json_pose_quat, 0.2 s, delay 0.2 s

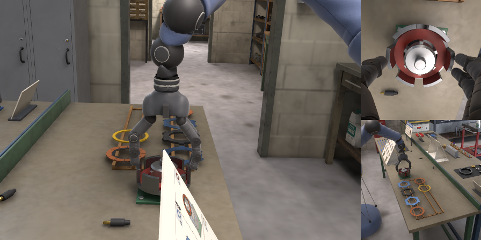R 619 -319 93, 0 0 -100, -100 -1 0, 124, tips 0 -74 177, 15 72 178, -15 72 179. Base. Camera 611 562 489, -3 -95 -32, -100 2 4
{"arm": {"position": [0.619, -0.319, 0.093], "rotation": [0.001, 0.710, -0.704, 0.000], "gripper": 0.124, "thumb": [0.000, -0.074, 0.177], "index": [0.015, 0.072, 0.178], "middle": [-0.015, 0.072, 0.179]}, "base": [0.000, 0.000, 0.000]}

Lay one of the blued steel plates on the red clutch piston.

{"arm": {"position": [0.617, -0.329, 0.112], "gripper": 0.125, "thumb": [0.000, -0.075, 0.177], "index": [0.015, 0.073, 0.178], "middle": [-0.015, 0.073, 0.178]}}
